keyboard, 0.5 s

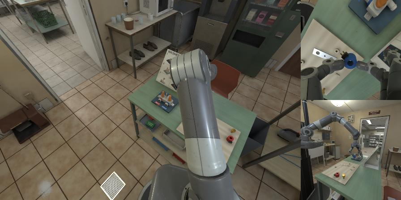R 310 746 572, 0 100 0, 6 0 100, 28, tips 0 -28 158, 30 95 176, 0 23 160, -30 95 176. Base. Camera 877, 0 78 62, 100 0 0

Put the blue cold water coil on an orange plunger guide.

> a100 r24 w57 q4 x15
